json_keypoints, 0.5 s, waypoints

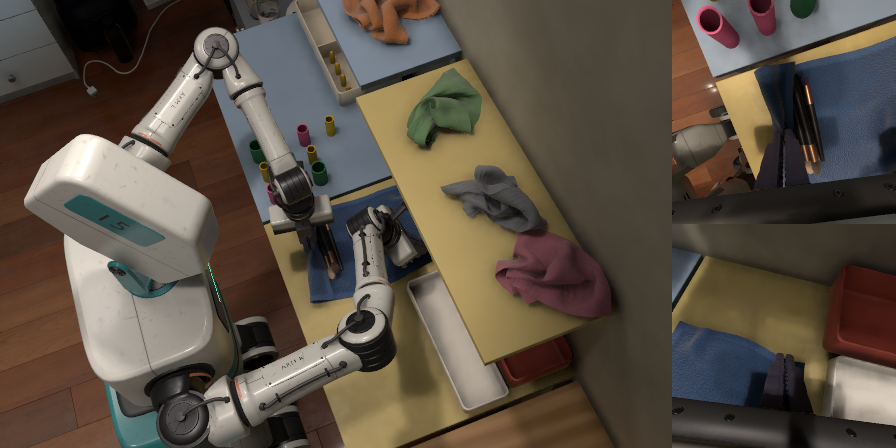R 582 54 24, 50 5 -86, 10 -99 0, 3. L 348 149 44, 0 0 -100, 99 -17 1, 4. Base. Camera 267 -600 1515, 9 46 -88, 93 -35 -9
{"right": {"points": [521.9, 48.4, 127.4, 580.6, 65.8, 23.5, 583.0, 43.0, 23.6]}, "left": {"points": [347.0, 149.5, 164.0, 359.6, 146.9, 44.1, 335.5, 151.0, 44.0]}, "base": [0.0, 0.0, 0.000]}

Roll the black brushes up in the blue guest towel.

{"right": {"points": [521.9, 48.5, 127.2, 580.8, 64.5, 23.4, 583.0, 44.2, 23.5]}, "left": {"points": [352.0, 148.8, 174.4, 362.3, 146.6, 54.5, 342.6, 150.0, 54.4]}, "base": [0.2, 0.0, 0.000]}
